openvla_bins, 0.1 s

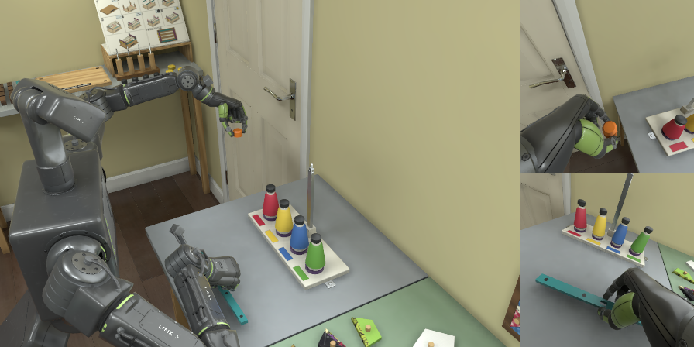R -103 280 1301, -12 63 77, 90 -26 35, 6, tips 15 31 124, 16 60 125, 7 44 69, -10 40 61, -21 39 55. L -73 -135 1599, 26 95 15, -85 30 -43, 14, tips 16 -27 124, 15 -68 125, 7 -44 68, -10 -42 60, -21 -40 54. Base. Camera 978, -3 -84 -55

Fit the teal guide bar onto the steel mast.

137 113 126 128 128 128 0 128 128 128 128 128 128 128 128 127 128 128 128 128 129 127 128 128 128 128 128 128 0 128 128 128 128 128 128 128 128 128 128 128 128 128 128 128 128 128 128
